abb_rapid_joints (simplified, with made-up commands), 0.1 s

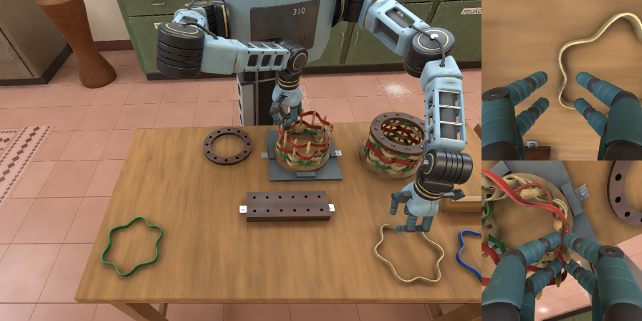R joints 106 17 -109 134 -89 69 65, 245 -19 130, 0 0 -100, -65 -76 0, 0, tips 19 -7 130, 19 7 131, -19 9 130, -19 -5 131. L joints 84 20 -107 46 -80 72 14, 613 200 49, 0 0 -100, 98 -20 0, 32, tips 18 24 131, 19 -24 131, -19 -24 131, -19 24 131. Torso joints 724. Base. Camera 894 -263 742, -64 9 -76, 20 98 -5
T_ROB_R: MoveAbsJ [105.7,17.3,-108.9,134.1,-88.8,69.4,64.8], v10, fine, tool0;
T_ROB_R: g_MoveTo 0.0;
T_ROB_R: Set_thumb [19.0,-6.8,130.3];
T_ROB_R: Set_index [18.6,7.3,130.6];
T_ROB_R: Set_middle [-18.6,9.2,130.4];
T_ROB_R: Set_ring [-18.6,-5.2,130.9];
T_ROB_L: MoveAbsJ [84.3,19.5,-107.2,46.0,-80.4,72.2,14.1], v10, fine, tool0;
T_ROB_L: g_MoveTo 31.7;
T_ROB_L: Set_thumb [18.5,24.0,131.0];
T_ROB_L: Set_index [18.6,-23.9,130.9];
T_ROB_L: Set_middle [-18.6,-24.0,131.0];
T_ROB_L: Set_ring [-18.6,23.8,130.8];
Set_torso [724.3];
Set_base [0.0,0.0,0.0];

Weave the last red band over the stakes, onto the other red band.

T_ROB_R: MoveAbsJ [103.1,15.9,-112.8,133.2,-94.1,67.2,66.4], v200, fine, tool0;
T_ROB_R: Set_thumb [18.8,8.1,122.5];
T_ROB_R: Set_index [18.6,-16.1,116.0];
T_ROB_R: Set_middle [-18.6,-15.2,116.3];
T_ROB_R: Set_ring [-18.6,19.2,115.5];
T_ROB_L: Set_index [18.6,-24.2,131.1];
T_ROB_L: Set_middle [-18.6,-24.6,131.0];
T_ROB_L: Set_ring [-18.6,24.2,131.0];
Set_base [-0.1,-0.1,0.0];
